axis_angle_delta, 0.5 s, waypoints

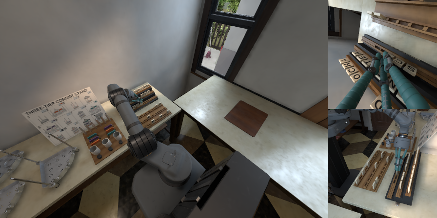R 697 -195 80, -1 -63 -78, -87 39 -31, 11. Base. Camera -1 118 820, 49 -42 -76, -65 -76 0

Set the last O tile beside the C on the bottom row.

position: 0.0 0.6 -0.8; rotation: -1.00 -0.05 0.01 4.9; gripper: 0.8
base: 0.0 0.0 0.0
